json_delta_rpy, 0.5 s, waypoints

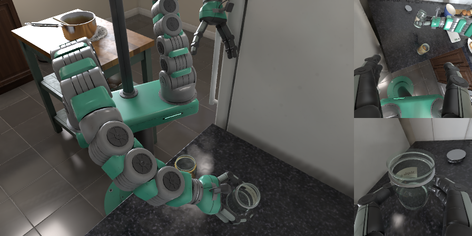R 743 78 1019, 22 85 -48, 85 -41 -33, 57, tips 0 -38 145, 12 34 146, -12 38 146. L 376 184 1246, 59 -24 -77, 1 -95 30, 126, tips 0 75 145, 12 -74 147, -12 -74 147. Camera 1040 -253 1663, -68 32 -66, 43 91 0

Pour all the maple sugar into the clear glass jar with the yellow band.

{"right": {"position": {"x": 20.8, "y": 2.9, "z": -57.2}, "rotation": {"roll": -3.2, "pitch": -20.4, "yaw": 2.6}, "grip": 0.34, "thumb": {"thumb_x": 0.0, "thumb_y": 26.9, "thumb_z": -7.0}, "index": {"index_x": 0.0, "index_y": -22.7, "index_z": -5.1}, "middle": {"middle_x": 0.0, "middle_y": -21.5, "middle_z": -3.8}}, "left": {"position": {"x": -0.1, "y": 0.0, "z": 0.4}}}
